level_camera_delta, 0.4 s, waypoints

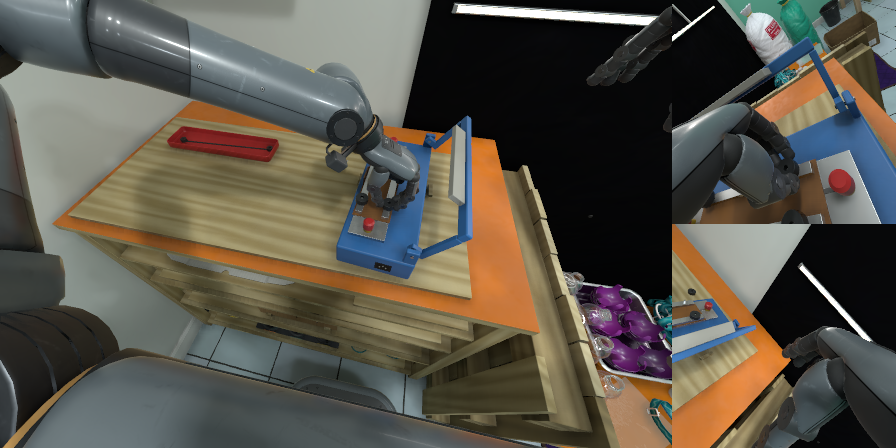R 389 161 330, 0 100 0, -7 0 100, 96, tips 17 -13 122, 29 106 123, 6 107 125, -18 107 121. L 104 368 334, 0 100 0, -100 0 4, 15, tips 17 -30 123, 25 -63 125, 6 -61 124, -14 -43 57. Base. Camera 481, 0 80 60, 100 0 0

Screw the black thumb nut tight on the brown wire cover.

R501500499t500500500i500500500m500500500r500500500 L499500501501582501485t502482494i499512496m500508497r500500500 B500500500
